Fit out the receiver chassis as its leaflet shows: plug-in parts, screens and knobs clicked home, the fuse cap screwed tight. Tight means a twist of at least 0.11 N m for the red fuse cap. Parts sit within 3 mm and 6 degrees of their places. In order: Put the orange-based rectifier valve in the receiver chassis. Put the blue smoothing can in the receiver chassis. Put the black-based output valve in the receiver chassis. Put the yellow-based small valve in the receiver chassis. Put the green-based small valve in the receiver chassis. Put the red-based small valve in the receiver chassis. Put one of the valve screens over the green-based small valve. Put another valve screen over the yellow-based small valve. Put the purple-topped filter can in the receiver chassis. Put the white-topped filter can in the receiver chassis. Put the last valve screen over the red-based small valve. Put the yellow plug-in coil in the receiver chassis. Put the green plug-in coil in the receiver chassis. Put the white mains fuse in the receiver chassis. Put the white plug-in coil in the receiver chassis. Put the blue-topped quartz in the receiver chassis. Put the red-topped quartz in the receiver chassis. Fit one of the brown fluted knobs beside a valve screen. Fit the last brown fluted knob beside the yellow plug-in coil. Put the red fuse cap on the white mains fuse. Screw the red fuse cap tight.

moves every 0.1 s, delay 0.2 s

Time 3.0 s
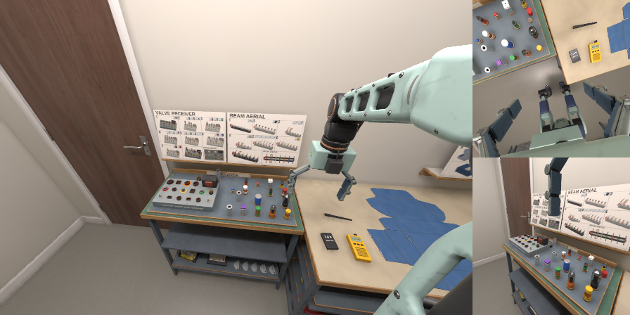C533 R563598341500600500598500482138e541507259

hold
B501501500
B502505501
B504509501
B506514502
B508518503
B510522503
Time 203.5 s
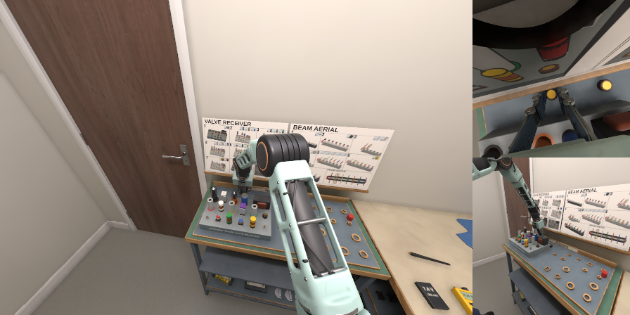C533 R511663413506595531598500481026e524546322

R498466491e505480485
R496464482e502474478
R494460474e501470472
R489463470e499472470
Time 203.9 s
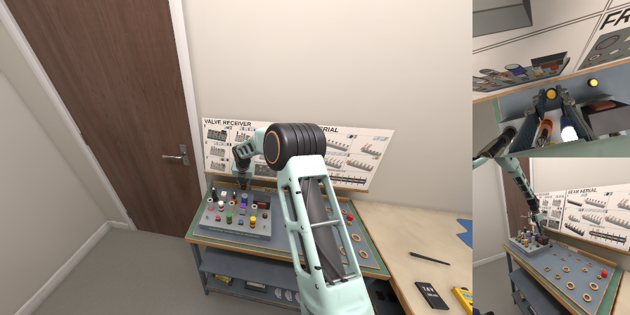C533 R510648409506595531598500481026e527536315

R482470469e496476471
R474479468e491480474
R469487467499500500500
R463498468
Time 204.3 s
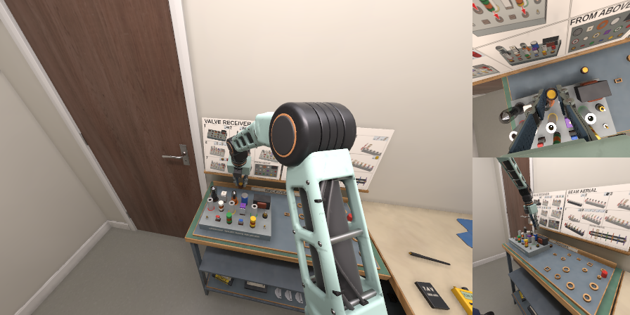C533 R502634395506595531598500481026e525525302

R459505468
R456511469
R455514470
R457518472
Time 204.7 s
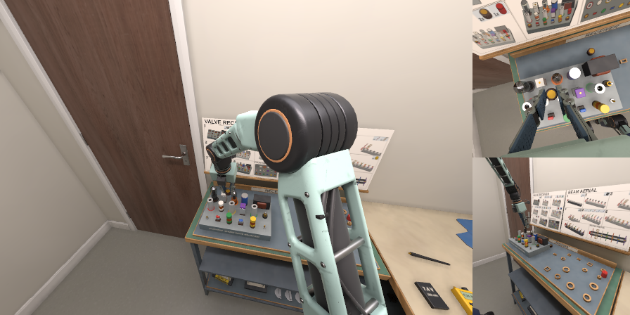C533 R485635381506595531598500481026e517522296

R459522474
R467527479
R477529485
R489523492
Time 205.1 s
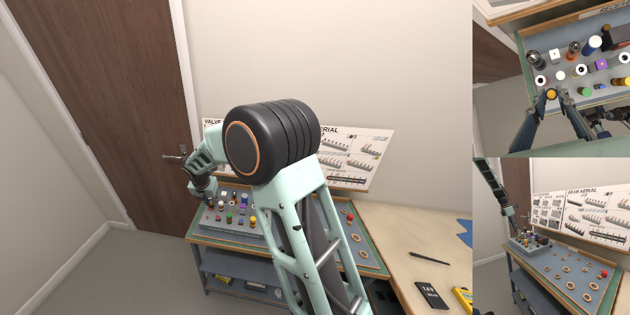C533 R468645370506595530598500481026e507525295

R497515497
R500508500
hold
R500500500
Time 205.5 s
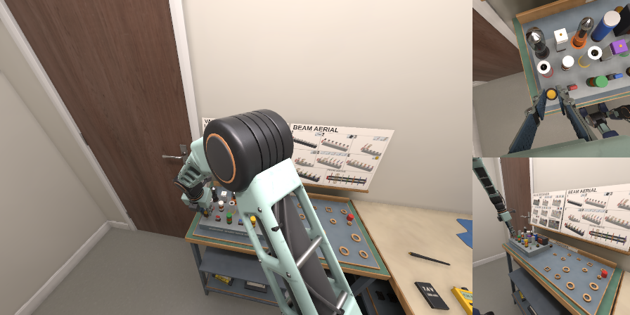C533 R465652368506595530598500481026e503528296

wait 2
R501503500
R501506500
R500507500
R500507500
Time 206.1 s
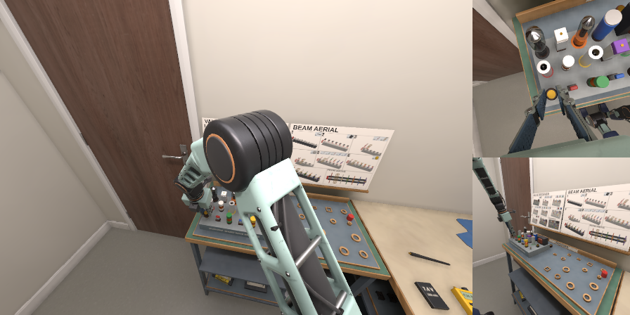C533 R465653368506595530598500481026e502529297

R500504500
hold
hold
R500504500
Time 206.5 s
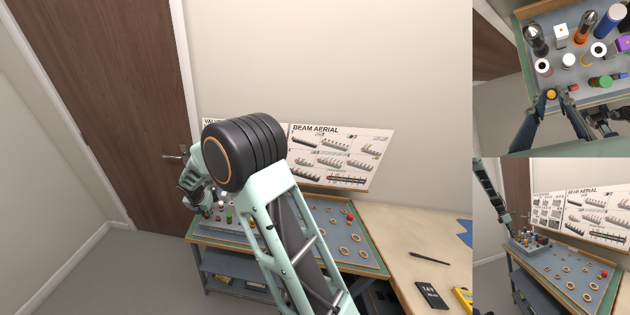C533 R465656368506595530598500481026e502529297

R500509500
R500512500
R500515500
R501515500
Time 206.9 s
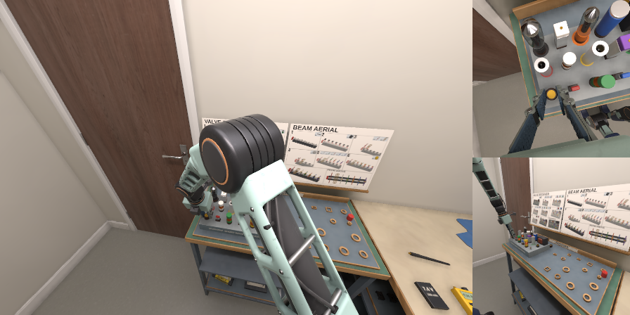C533 R465657368506595531598500481026e501530298

hold
hold
R501507500
R501500500
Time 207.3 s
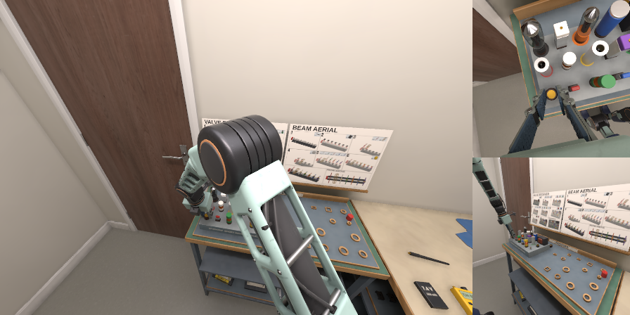C533 R465657369505595531598501481026e500530299

R501499500
hold
hold
R501499500500500500510
hold
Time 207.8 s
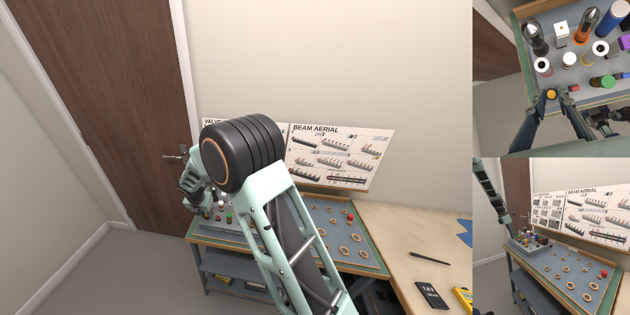C533 R465657368505595531598500481026e501530297

R500500500
hold
hold
hold
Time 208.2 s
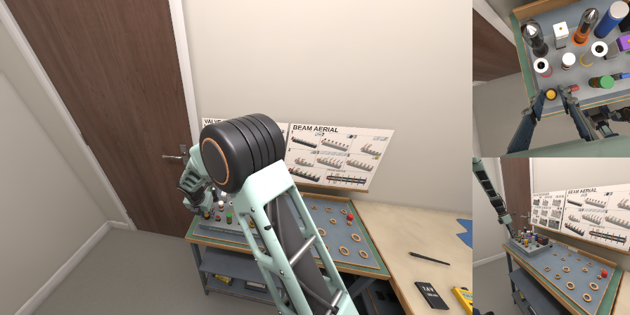C533 R465657368505595531598500482036e501530298

hold
hold
R501492500
R502484501
R508476503
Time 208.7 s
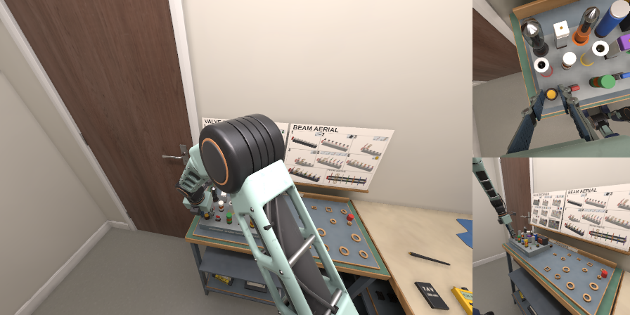C533 R466656368505595531598500482036e502529297

R515472506
R527474510499500500500
R537479514499500500508
R545485517498500500500
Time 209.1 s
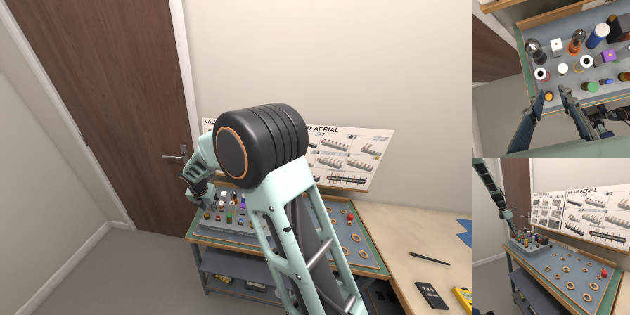C533 R470646370505595531598501482036e506525295

R547489517
R549493518499500500500
R549495518499500500500
R549497518498501500500
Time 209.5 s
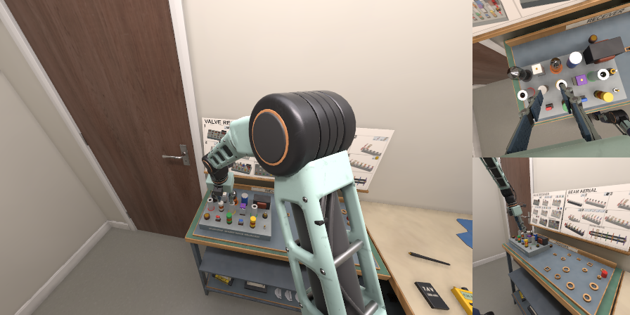C533 R492639378505596529598500482044e520521295

R550498519
R549499519499500500500
R548500519499500500500
R549502520498500500500
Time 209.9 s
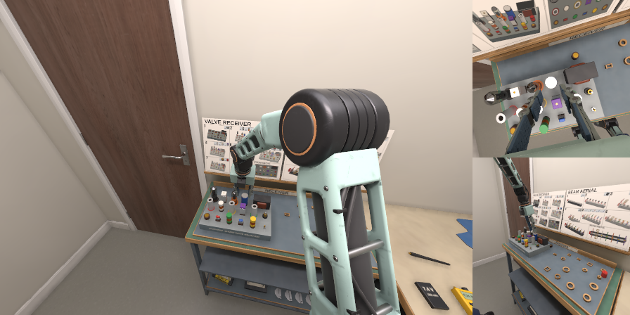C533 R514638386505596527598500481044e530521298

R547505522
R542511522499500500500
R535517522
R524524521
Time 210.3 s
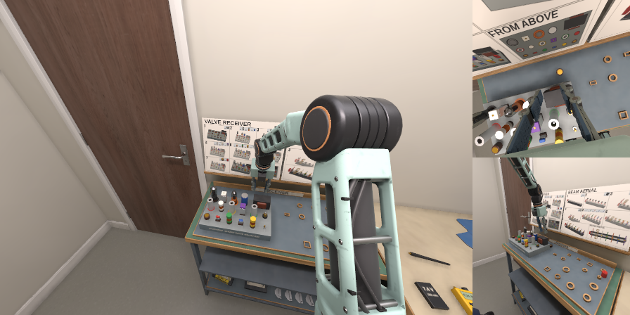C533 R532640394504597524598500481044e537524303

R514530519
R506532514
R502530509
R500524504500500500500
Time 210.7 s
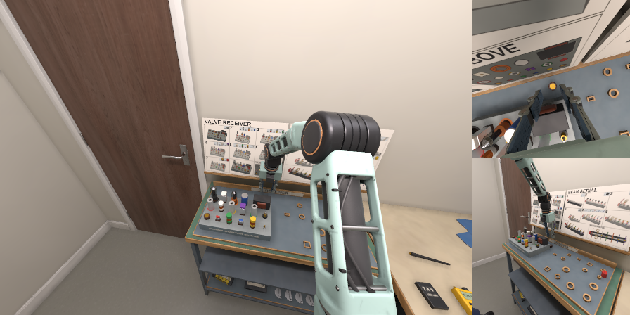C533 R541653403504597524598500481044e543535315

R500515501
R500507500
hold
hold
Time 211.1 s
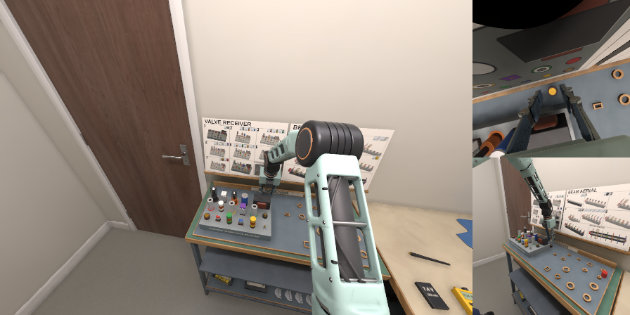C533 R541660404504597523598500481044e543539319

hold
R500506499
R500513499
R500519500
R501520500500500500491
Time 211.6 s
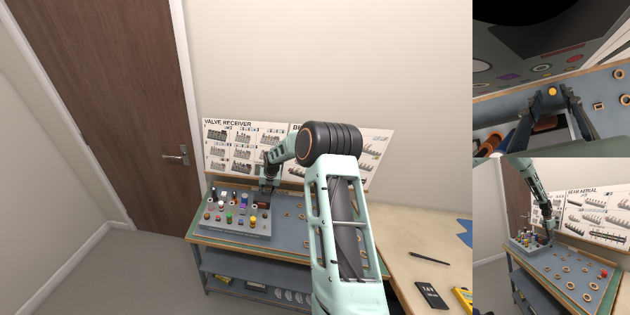C533 R541662404504597524598500481044e543540320

R501516500
R500510500
hold
hold
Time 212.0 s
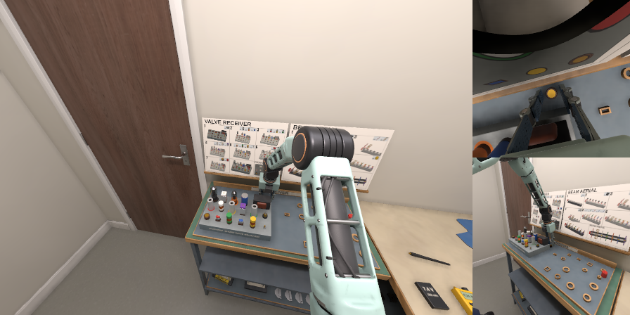C533 R541669404504597523598500481035e542544322

R500500500500500500481
hold
R500500500
hold
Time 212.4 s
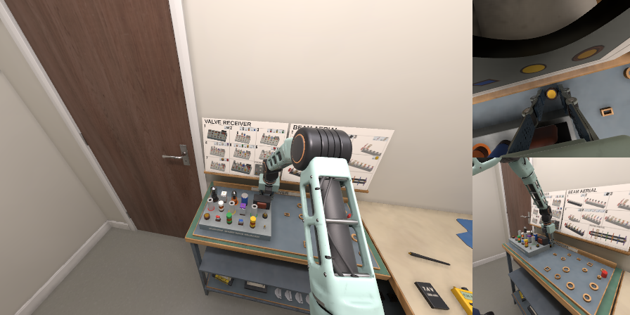C533 R541670404504597524598500481027e542544322

hold
hold
hold
hold
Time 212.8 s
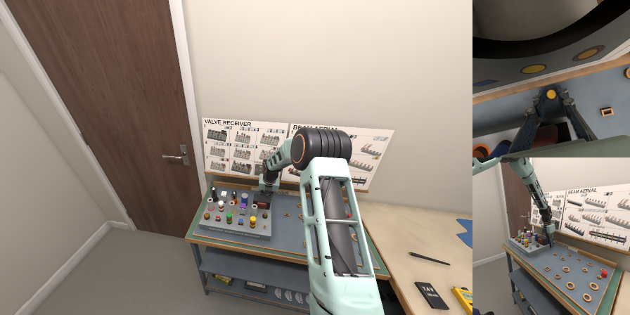C533 R541670404504597523598500481026e542544322

R500494500
R500486500e504492493
R500474499e505487489
R500465498
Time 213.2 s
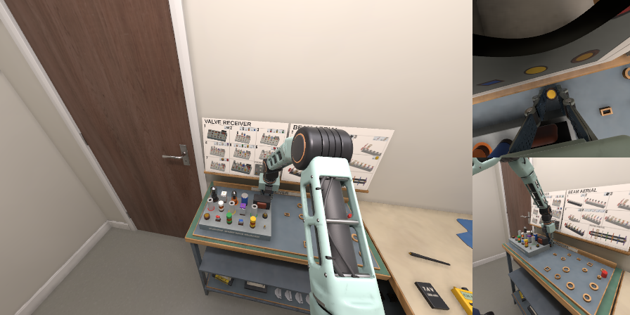C533 R541667404504597524598500481026e543542321

R498458493500499500500
R498455488500497500500
R497457483500491500500
R496464480499485500500
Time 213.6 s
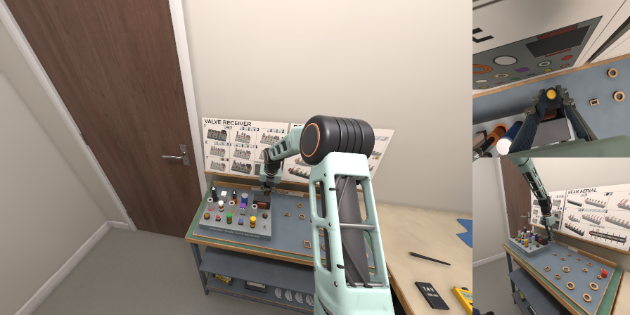C533 R541650401504597524599500483026e544532312

R495472475499483500500
R494478471499482501500
R493484467500482501500
R493491465500482500500
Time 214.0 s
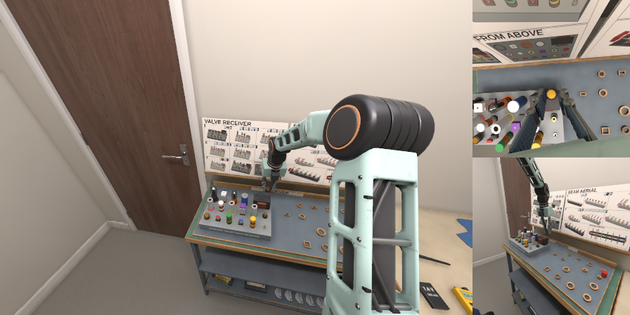C533 R539636390498597524600500508026e548522300

R493497464499482500500
R493501463499482500500
R493505464499482501500
R492509463499482500500
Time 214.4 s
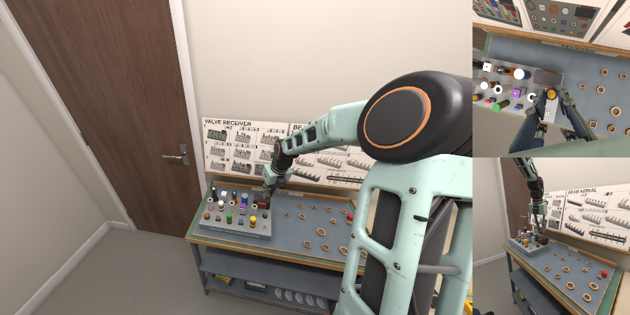C533 R535634375492597524594500534026e550516288

R493516466499485500500
R494523469499489500500
R495530477499493501500
R497532486
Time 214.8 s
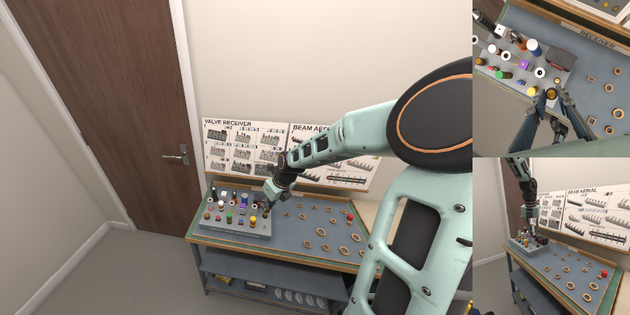C533 R533640361487597521585500553026e551514282

R499525494500500500500
R500516498
R500507499
hold
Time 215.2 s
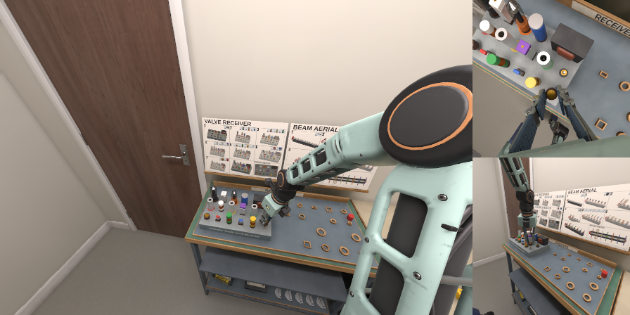C533 R532651356486597520583500556026e554516286

hold
hold
R501502501
R501505501
R501507500
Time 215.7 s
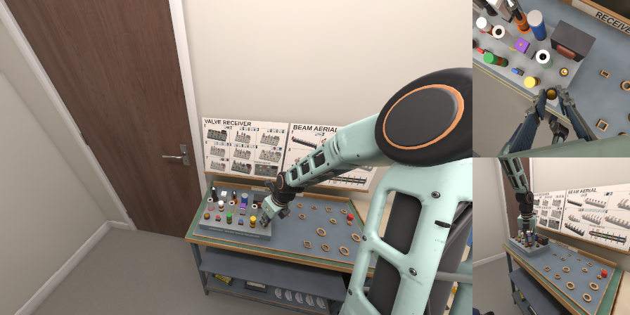C533 R532652356486597520583500556026e554517288

R500507500
R500505500
hold
hold
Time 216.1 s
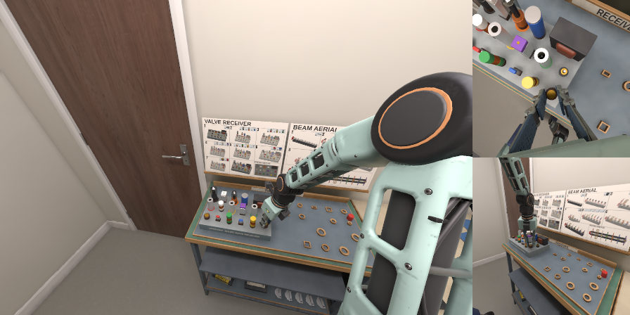C533 R532655356486597520583500556026e554518290

hold
R500503500
R500508500
R500512500
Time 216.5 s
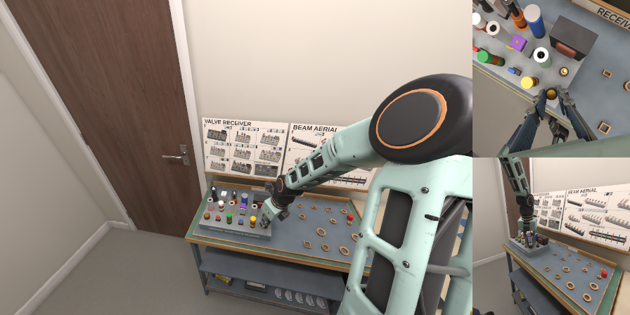C533 R532656356486597520583500556026e554518291

R500515500
R501515500
hold
hold
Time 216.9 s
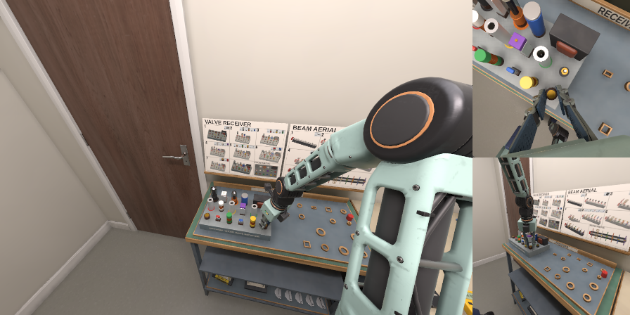C533 R532657357486597521583500556026e554519293

R500507500
R500500500
R500499500
hold
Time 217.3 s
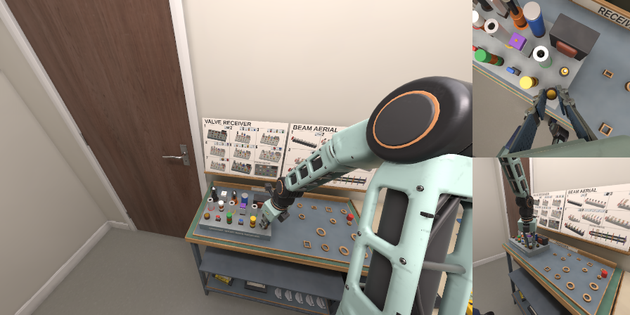C533 R532657356486597521583500556026e554519291

hold
R500499500499500500510
R500500500
hold
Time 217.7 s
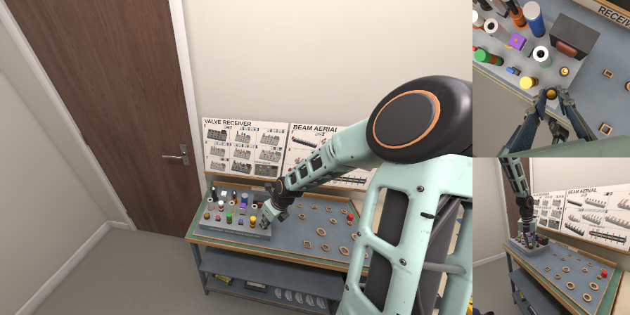C533 R532657356486597520583500556029e554519291

hold
hold
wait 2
R501493500
R503485501
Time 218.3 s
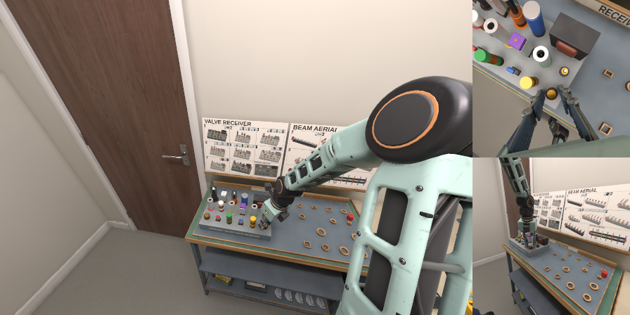C533 R532657356486597520583500556036e554519292

R512481501
R523483502500499500500
R537489504500497500500
R546497505499495499500
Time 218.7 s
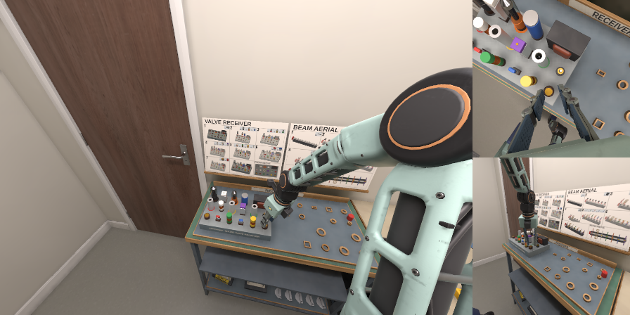C533 R537650356486597520582500557036e556516286

R550502506498492498500
R552504505498489497505
R552506504498488496500
R551506505498488496500
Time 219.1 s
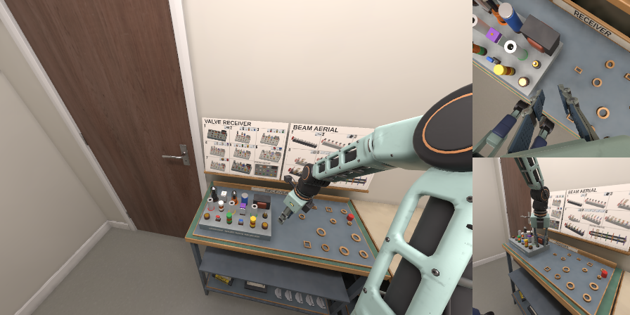C533 R558650358487598516575499566038e567519285

R551506505498488496500
R553506505498488496500
R553506505498488496500e527518504
R552506505498488496500
